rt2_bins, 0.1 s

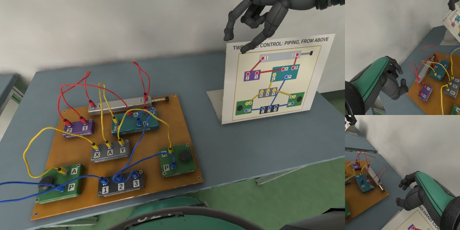R 420 -235 1140, 12 29 -95, 82 50 26, 31, tips 15 24 124, 24 70 125, 6 70 125, -10 41 66, -21 40 59. L 425 314 1136, 12 -28 -95, -82 51 -25, 6, tips 17 -32 107, 18 -63 108, 6 -44 74, -10 -40 66, -21 -39 60. Base. Head -11 49. Camera 117 -15 1315, 57 -13 -81, -20 -98 2

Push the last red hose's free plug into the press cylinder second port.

1 128 128 128 128 128 128 172 128 128 128 128 128 128 128 128 128 128 128 128 128 128 128 128 128 128 128 128 128 240 128 128 128 128 128 128 128 128 128 128 128 128 128 128 128 128 128 128 128 128
